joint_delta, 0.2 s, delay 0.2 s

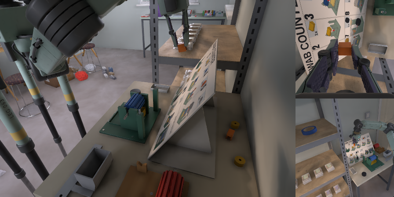R joints 34 113 -63 104 -73 102 -13, 655 185 284, 24 5 -97, -97 1 -24, 25. Torso joints 618. Base. Camera 753 -410 435, -30 78 -54, 94 33 -5

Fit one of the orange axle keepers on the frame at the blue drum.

R594465525646598505562492 B500500500
